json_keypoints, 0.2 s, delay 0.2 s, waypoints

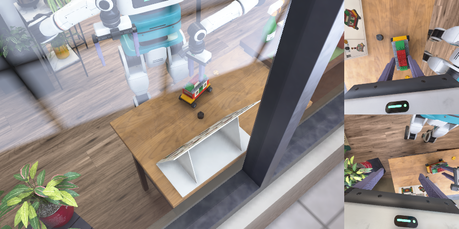R 376 -226 372, 0 0 -100, 0 100 0, 128. L 388 96 141, 1 0 -100, -87 -49 -1, 46. Base. Camera 1314 -307 1215, -57 17 -81, 34 94 -5
{"right": {"points": [376.5, -226.3, 492.0, 376.5, -300.3, 372.0, 376.5, -152.3, 372.0]}, "left": {"points": [387.1, 95.6, 261.2, 359.1, 79.8, 141.0, 416.5, 111.9, 141.4]}, "base": [0.0, 0.0, 0.000]}

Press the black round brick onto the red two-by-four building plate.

{"right": {"points": [377.0, -225.6, 491.8, 377.0, -299.6, 371.8, 377.0, -151.6, 371.8]}, "left": {"points": [467.0, 78.6, 272.1, 438.3, 63.1, 152.1, 495.6, 95.3, 152.2]}}
